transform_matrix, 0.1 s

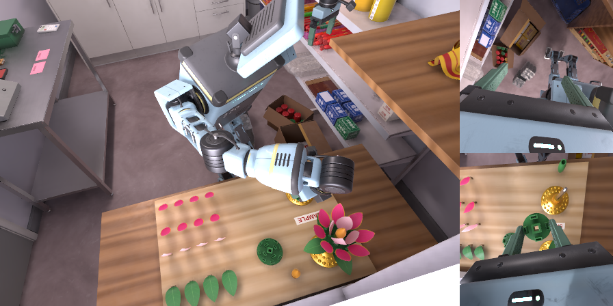R 587 -165 203, -33 8 -94, 25 97 0, 51. L 213 362 341, 0 0 -100, 0 -100 0, 110. Base. Camera 737 -523 890, -49 34 -81, 65 76 -7
right matrix: -0.911 0.245 -0.330 0.587 0.232 0.969 0.079 -0.165 0.339 -0.005 -0.941 0.203; gripper: 0.051
left matrix: 1.000 0.000 -0.001 0.213 0.000 -1.000 0.001 0.362 -0.001 -0.001 -1.000 0.341; gripper: 0.110
base: 0.000 0.000 0.000

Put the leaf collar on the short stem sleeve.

right matrix: -0.924 0.186 -0.334 0.591 0.176 0.983 0.059 -0.110 0.339 -0.005 -0.941 0.212; gripper: 0.049
left matrix: 1.000 0.000 -0.001 0.213 0.000 -1.000 0.000 0.362 -0.001 0.000 -1.000 0.341
